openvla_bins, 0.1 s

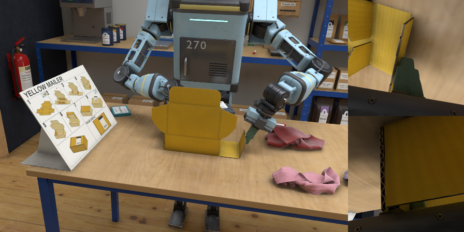R -26 89 1223, -14 96 -24, 98 10 -16, 9. L 284 94 1177, -43 83 36, 89 45 2, 0. Base. Camera 571, 3 -93 -38

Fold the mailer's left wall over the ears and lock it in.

128 128 128 128 128 128 4 126 134 131 127 130 123 0 128 128 128
